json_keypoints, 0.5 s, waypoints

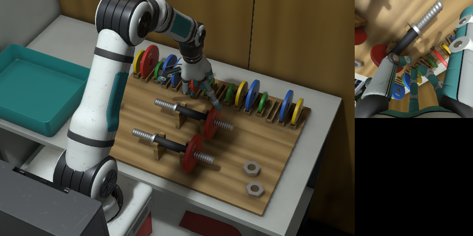R 639 4 171, 15 1 -99, 98 -15 15, 23, tips 0 -19 147, 113 -36 129, 11 15 146, -11 16 147, -108 -35 133. Base. Camera -482 -537 1354, 60 33 -73, 45 -89 -3
{"arm": {"points": [621.2, 2.8, 289.5, 618.3, 7.2, 167.7, 659.9, 0.8, 173.9], "thumb": [0.0, -19.4, 146.7], "index": [112.6, -36.4, 129.5], "middle": [11.1, 15.4, 146.2], "ring": [-11.3, 15.7, 146.5], "little": [-108.2, -34.8, 133.5]}, "base": [0.0, 0.0, 0.000]}

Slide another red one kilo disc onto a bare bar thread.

{"arm": {"points": [695.7, 33.3, 289.0, 703.4, 51.2, 168.7, 729.0, 17.5, 172.8], "index": [112.7, -36.5, 129.5], "middle": [11.1, 15.6, 146.2], "ring": [-11.6, 16.0, 146.0], "little": [-112.1, -36.6, 129.5]}, "base": [0.1, -0.2, 0.000]}
